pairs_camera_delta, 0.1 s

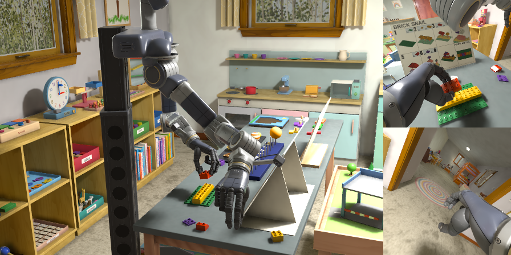R 111 239 1121, -9 99 -13, -32 -15 -94, 46, tips 15 16 124, 24 78 126, 7 77 125, -10 40 66, -22 39 60. L 55 169 1687, 3 95 -30, -92 14 37, 26, tips 16 -26 124, 23 -67 125, 7 -66 125, -10 -43 56, -22 -42 51. Base. Camera 1444, -3 -96 -27

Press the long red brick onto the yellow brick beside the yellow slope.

R: position x=+0 y=+0 z=+0 grip=+1 thumb thumb_x=+0 thumb_y=+0 thumb_z=+0 index index_x=+0 index_y=+0 index_z=+0 middle middle_x=+0 middle_y=+0 middle_z=+0 ring ring_x=+0 ring_y=+0 ring_z=+0 little little_x=+1 little_y=+0 little_z=-1 | L: position x=-11 y=+20 z=+3 rotation rx=+0.0 ry=+0.0 rz=+0.1 grip=-15 thumb thumb_x=+1 thumb_y=-22 thumb_z=-7 index index_x=-1 index_y=+11 index_z=-3 middle middle_x=-1 middle_y=+10 middle_z=-4 ring ring_x=+0 ring_y=+0 ring_z=+0 little little_x=+1 little_y=+1 little_z=+1 | base forward=+0 left=+0 turn_left=+0.0
